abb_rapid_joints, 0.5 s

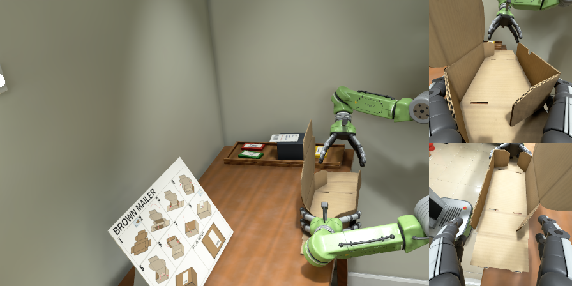R joints 22 7 77 12 101 -145 35, 538 -209 864, -3 70 -71, 98 16 12, 126, tips 18 -74 147, 18 74 147, -18 74 147, -18 -74 147. L joints 17 15 25 44 123 -130 38, 548 90 807, 3 -98 -21, -100 -3 0, 126, tips 19 87 138, 18 -84 139, -18 -84 139, -18 87 137. Torso joints 609. Base. Camera 374 1415 1638, 34 -86 -38, -94 -32 -12
T_ROB_R: MoveAbsJ [22.0,7.2,76.8,12.3,101.3,-145.1,34.7], vmax, fine, tool0;
T_ROB_R: g_MoveTo 126.1;
T_ROB_R: Set_thumb [18.3,-73.6,146.6];
T_ROB_R: Set_index [18.4,74.1,146.8];
T_ROB_R: Set_middle [-18.4,74.2,146.9];
T_ROB_R: Set_ring [-18.4,-74.0,146.7];
T_ROB_L: MoveAbsJ [16.7,15.2,24.9,44.1,123.2,-130.1,38.0], vmax, fine, tool0;
T_ROB_L: g_MoveTo 126.1;
T_ROB_L: Set_thumb [18.6,87.2,137.6];
T_ROB_L: Set_index [18.4,-84.4,139.2];
T_ROB_L: Set_middle [-18.4,-84.4,138.9];
T_ROB_L: Set_ring [-18.4,87.4,137.3];
Set_torso [609.4];
Set_base [0.0,0.0,0.0];

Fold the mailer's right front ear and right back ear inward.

T_ROB_R: MoveAbsJ [24.0,12.2,66.3,14.6,99.9,-142.8,39.5], vmax, fine, tool0;
T_ROB_R: Set_thumb [18.3,-74.0,147.3];
T_ROB_R: Set_index [18.4,73.8,146.5];
T_ROB_R: Set_ring [-18.4,-74.1,146.7];
T_ROB_L: MoveAbsJ [16.7,14.4,27.2,42.0,122.9,-129.9,37.1], vmax, fine, tool0;
T_ROB_L: Set_thumb [18.5,90.1,135.3];
T_ROB_L: Set_index [18.4,-88.0,137.1];
T_ROB_L: Set_middle [-18.4,-89.2,136.5];
T_ROB_L: Set_ring [-18.4,89.8,136.2];
Set_base [0.1,0.0,0.0];
